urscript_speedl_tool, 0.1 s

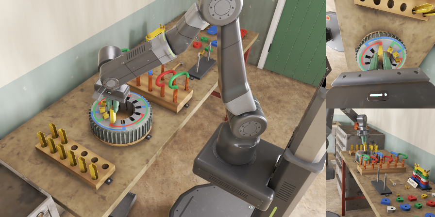R -148 727 791, -5 99 12, -95 -9 30, 13. Base. Camera 891, 3 67 74, 100 -5 0

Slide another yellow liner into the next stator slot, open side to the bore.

speedl(in_tool([0.000, 0.000, 0.000, 0.00, 0.00, 0.00]), a=5)
rq_move(232)
set_base([0.000, 0.000, 0.00])
